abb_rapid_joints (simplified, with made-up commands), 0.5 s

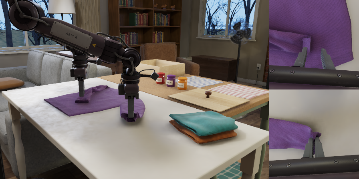R joints 11 1 11 60 3 -70 -1, 475 -299 46, 0 0 -100, -22 -98 0, 4. L joints 4 7 -47 77 -28 -72 64, 326 -7 62, 0 0 -100, -16 -99 0, 34. Torso joints 945. Base. Camera 230 -1126 367, 29 92 -26, 95 -30 0
T_ROB_R: MoveAbsJ [10.7,1.1,10.9,59.8,2.6,-70.4,-0.9], v10, fine, tool0;
T_ROB_R: g_MoveTo 3.5;
T_ROB_L: MoveAbsJ [4.4,7.3,-46.6,76.8,-27.9,-72.3,63.8], v10, fine, tool0;
T_ROB_L: g_MoveTo 34.4;
Set_torso [945.0];
Set_base [0.0,0.0,0.0];

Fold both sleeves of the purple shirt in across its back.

T_ROB_R: MoveAbsJ [3.9,0.3,6.8,77.2,0.7,-81.0,-3.3], v150, fine, tool0;
T_ROB_R: g_MoveTo 4.4;
T_ROB_L: MoveAbsJ [-0.2,6.9,-36.2,85.7,-32.0,-79.7,63.9], v150, fine, tool0;
Set_base [0.1,0.0,0.0];
